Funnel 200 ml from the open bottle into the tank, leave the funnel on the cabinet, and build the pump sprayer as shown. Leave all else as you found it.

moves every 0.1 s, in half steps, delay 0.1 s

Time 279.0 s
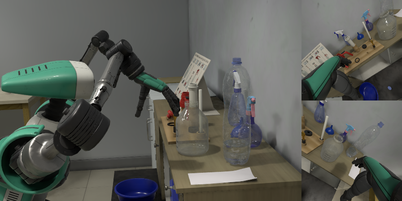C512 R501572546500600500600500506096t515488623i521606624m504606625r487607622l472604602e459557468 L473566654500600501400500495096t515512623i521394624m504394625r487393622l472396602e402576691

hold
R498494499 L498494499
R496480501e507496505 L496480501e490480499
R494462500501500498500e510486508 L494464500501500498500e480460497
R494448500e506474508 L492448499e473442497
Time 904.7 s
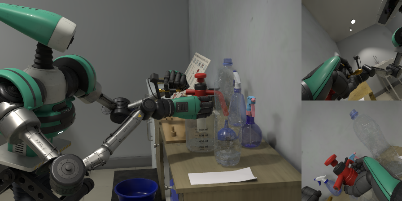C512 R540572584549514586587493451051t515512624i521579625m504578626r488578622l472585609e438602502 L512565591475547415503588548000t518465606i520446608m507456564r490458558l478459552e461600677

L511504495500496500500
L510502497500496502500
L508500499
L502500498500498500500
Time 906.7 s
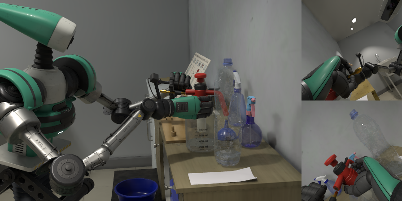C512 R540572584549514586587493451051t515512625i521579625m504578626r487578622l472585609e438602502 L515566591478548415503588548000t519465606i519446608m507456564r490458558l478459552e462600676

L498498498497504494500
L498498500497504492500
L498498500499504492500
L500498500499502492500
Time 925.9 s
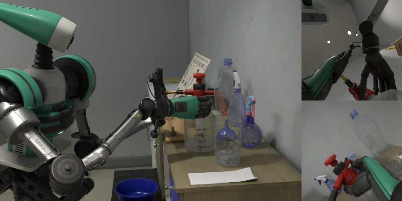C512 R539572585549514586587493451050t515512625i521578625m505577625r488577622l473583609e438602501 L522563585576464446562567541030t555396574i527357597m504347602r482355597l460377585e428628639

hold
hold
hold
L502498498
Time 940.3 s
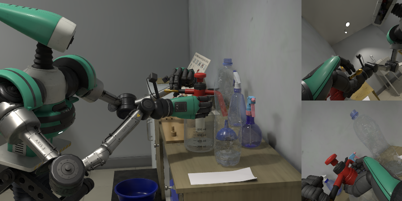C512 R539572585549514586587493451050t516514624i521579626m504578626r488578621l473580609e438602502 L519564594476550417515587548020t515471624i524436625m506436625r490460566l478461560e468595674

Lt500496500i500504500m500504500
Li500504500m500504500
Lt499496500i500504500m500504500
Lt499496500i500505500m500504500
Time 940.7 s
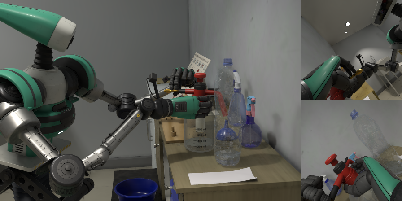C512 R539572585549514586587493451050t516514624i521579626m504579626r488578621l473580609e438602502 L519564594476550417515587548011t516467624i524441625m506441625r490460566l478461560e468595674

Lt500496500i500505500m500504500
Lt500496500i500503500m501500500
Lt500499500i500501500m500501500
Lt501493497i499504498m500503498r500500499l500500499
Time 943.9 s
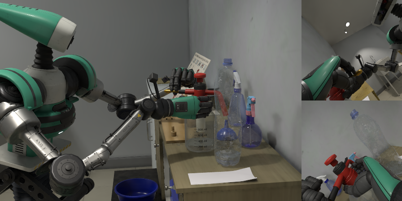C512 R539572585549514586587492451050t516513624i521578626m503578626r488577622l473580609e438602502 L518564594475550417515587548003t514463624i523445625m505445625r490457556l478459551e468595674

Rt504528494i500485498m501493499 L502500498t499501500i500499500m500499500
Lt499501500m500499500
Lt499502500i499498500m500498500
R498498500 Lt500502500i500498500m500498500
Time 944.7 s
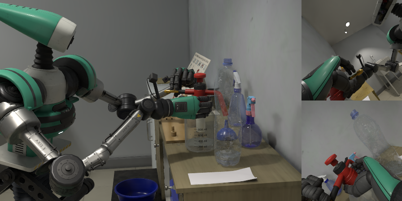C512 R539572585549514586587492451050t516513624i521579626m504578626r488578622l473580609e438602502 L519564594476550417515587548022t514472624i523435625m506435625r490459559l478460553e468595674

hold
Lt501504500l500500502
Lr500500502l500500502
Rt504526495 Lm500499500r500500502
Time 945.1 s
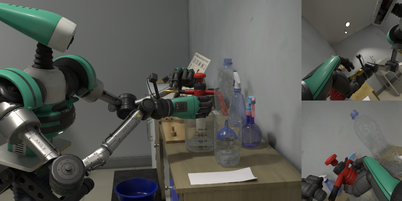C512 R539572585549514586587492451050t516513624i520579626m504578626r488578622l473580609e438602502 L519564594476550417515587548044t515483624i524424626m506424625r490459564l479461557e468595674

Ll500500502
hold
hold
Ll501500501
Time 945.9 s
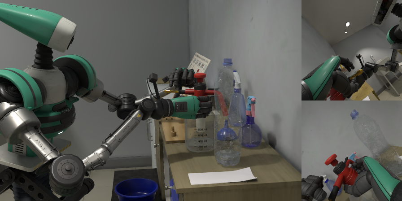C512 R539572585549514586587492451050t516513624i520579626m504578626r488578622l473580609e438602502 L519564594475550417515587548045t515483624i524424626m506423625r490459566l479461559e468595674

Rt501507500i500496500m500498500r500499500 L505466557
Rt500499500i500501500m500501500r500501500l500501500 L494462564
R500500500t500499500i500501500r500502500l500502500 L470464567e479502524
Rt500499500i500502500m500502500r500503500 L448470564e468522516
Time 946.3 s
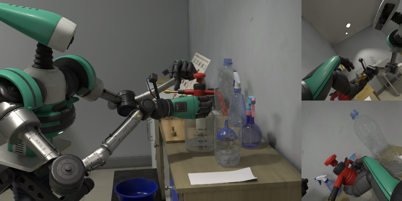C512 R539572585549514586587492451053t516511624i520580626m504579626r488578622l473581609e438602502 L519557606476550417515587548045t515483624i524424626m506423625r490459566l479461559e468592678

Rt501499500i500503500m500503500r500503500l500503500 L447478552e466522514
Rt500496500i500506500m500507500r500506500l500506500 L459484537
Rt500491499i500510499m500511499r500510500l499510499 L478490519
Rt499487500i500514500m500514499r500514500l499512497 L491496507
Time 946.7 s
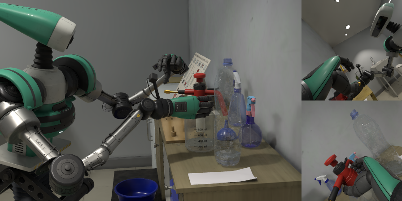C512 R539572585549514586587493451061t516509624i520585626m504584626r488583622l473586609e438602502 L509553616476550417515587548045t515483624i524424626m506423625r490459566l479461559e461595681

Rt499490500i500510500
Rl500505498
Rt500499500
hold
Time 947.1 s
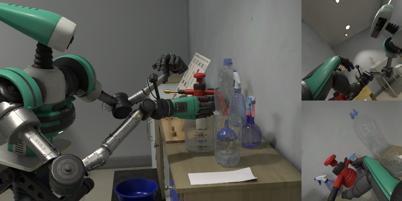C512 R539572585549514586587493451084t515497624i520596626m504596625r488596622l472596606e438602502 L509552616476550417515587548045t515483624i524424626m506423625r490459566l479461559e461595682

Rt500501500
hold
hold
R493500491i501500500
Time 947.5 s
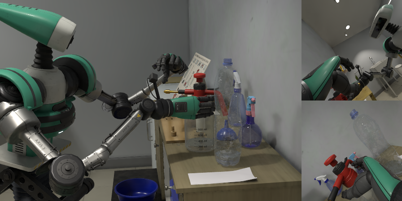C512 R539572585549514586587493451083t515498624i520596626m504596625r488596622l472597606e438602502 L509552616476550417515587548045t515483624i524424626m506423625r490459566l479461559e461595682

R488500482
R485498478
R485498478e489496475
R485498476
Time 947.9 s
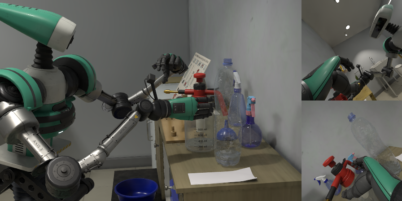C512 R537572581549514586587493451083t515498624i521596626m504596625r488596622l472597606e436602499 L509552616476550417515587548045t515483624i524424626m506423625r490459566l479461559e461595682

R483500476
R479498477
R479500477
R486498486
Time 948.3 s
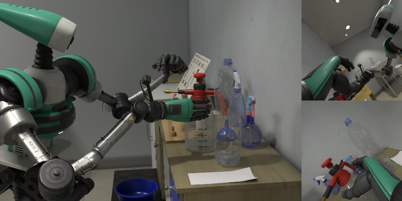C512 R533572576549514586587493451083t515498624i521596626m504596625r488596622l472597606e432602494 L509552616476550417515587548045t515483624i524424626m506423625r490459566l479461559e461595682

hold
R500500500
hold
R496500498 L498500504t500503500i500497500m500497500
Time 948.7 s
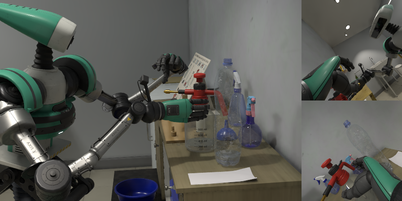C512 R532572575549514586587493451083t515498624i521596626m504596625r488596622l472597606e431602492 L509552616476550417515587548045t515483624i524424626m506423625r490459566l479461559e461595682

R485496490 L488500515t500508500i500491500m500492500
R472490479 L480498530t500512500i500488500m500488500e485510504
R455486468 L473498541e482518498
R446484461 L471500543e480518500
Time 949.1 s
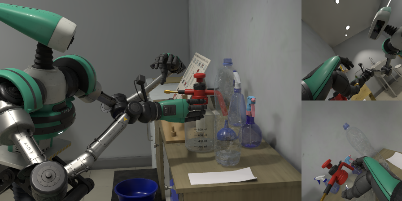C512 R528571572549514586587493451083t515498624i521596626m504596625r488596622l472597606e429602490 L506552620476550417515587548063t515492624i524414626m506414625r490459566l479461559e459596682

R442484459 L473500539
R444484461e451482452 L478500534
R454488466 L485500522
R467490476
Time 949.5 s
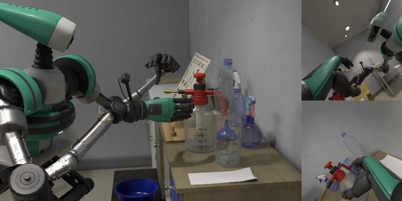C512 R517567563550514586587493451083t515498624i521596626m504596625r488596622l472597606e419600480 L501553628476550417515587548069t515495624i524411626m506411625r490459566l479461559e454599683

R481494488
hold
hold
L500498500
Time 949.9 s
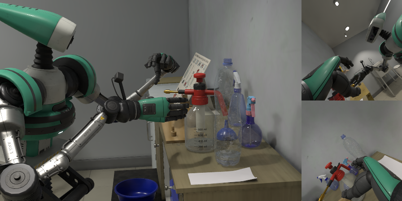C512 R514567561549514586587493451083t515498624i521596626m504596625r488596622l472597606e415598476 L501553628476550417515587548069t515495624i524411626m506411625r490459566l479461559e454599683

hold
hold
hold
hold
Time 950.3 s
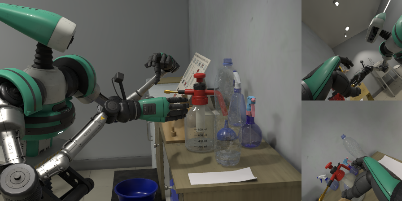C512 R514567561549514586587493451083t515498624i521596626m504596625r488596622l472597606e415598476 L501552628476550417515587548069t515495624i524411626m506411625r490459566l479461559e454599684

hold
hold
hold
hold
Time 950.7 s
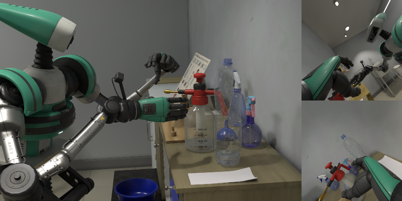C512 R514567561549514586587493451083t515498624i521596626m504596625r488596622l472597606e415598476 L501552628476550417515587548069t515495624i524411626m506411625r490459566l479461559e454599684

hold
hold
hold
hold
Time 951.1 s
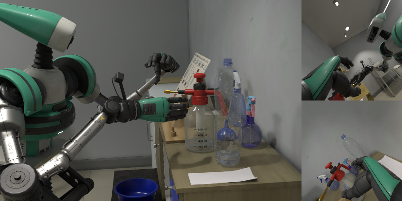C512 R514567561549514586587493451083t515498624i521596626m504596625r488596622l472597606e415598476 L501552628476550417515587548069t515495624i524411626m506411625r490459566l479461559e454599684

done
